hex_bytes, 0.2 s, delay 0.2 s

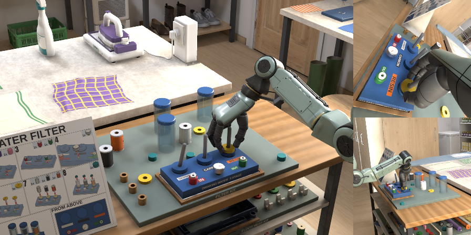R 163 842 1319, 0 100 2, -96 0 -29, 32, tips 19 31 149, 31 83 150, 8 81 149, -13 52 68. Base. Camera 927, 0 49 87, 100 0 0

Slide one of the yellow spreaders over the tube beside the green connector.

8037FF808800800800B6D8007CD80080182880180081A801800800800800800800
